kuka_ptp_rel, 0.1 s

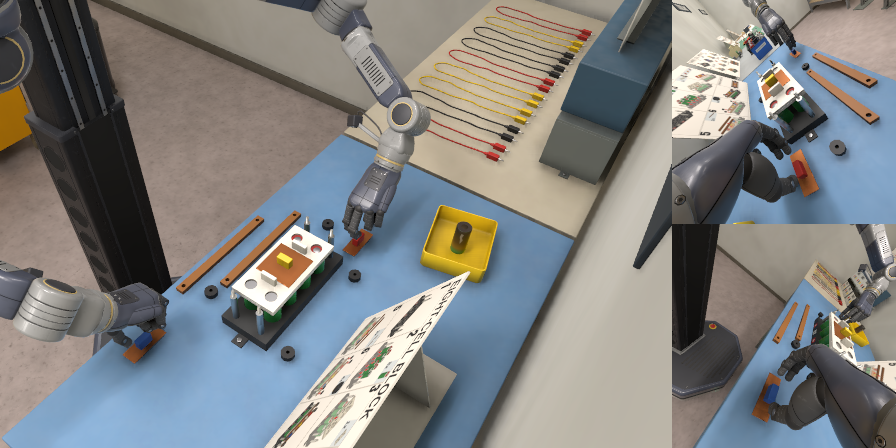R joints 96 58 -117 99 91 -65 -86, 299 -251 53, -1 0 -100, 2 100 0, 40, tips 15 19 124, 24 74 125, 6 74 125, -10 40 66, -21 39 60. L joints 49 64 -101 67 108 -61 -83, 482 177 64, 0 -1 -100, 1 100 -1, 30, tips 14 -24 125, 23 -69 125, 6 -70 125, -10 -40 66, -21 -39 59. Torso joints 722. Base. Camera 830 -519 889, -34 59 -73, 83 55 5

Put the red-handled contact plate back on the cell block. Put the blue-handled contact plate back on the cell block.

R: GRIP(40.4)
L: PTP_REL {A1 -0.04, A2 -0.22, A3 0.00, A4 -0.27, A5 -0.06, A6 0.05, A7 -0.24}
L: GRIP(30.2)
